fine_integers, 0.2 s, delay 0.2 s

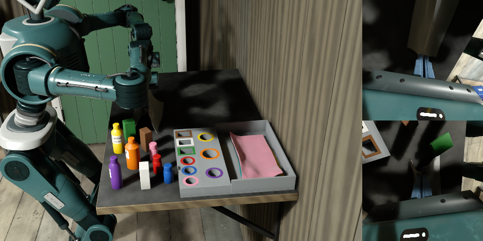R 351 -39 918, 2 0 -100, -100 0 -2, 2. L 355 152 917, 3 0 -100, -100 0 -3, 2. Base. Camera 448 -1352 1608, 2 87 -50, 100 -4 -3
35069,-3907,91776,-22072,22163,-228,222,35497,15241,91683,-22112,22065,-296,234,0,0,0

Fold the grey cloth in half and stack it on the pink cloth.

35085,-3910,96886,-21983,22074,-504,0,35498,15248,96892,-22018,21957,-497,0,-2,-1,0
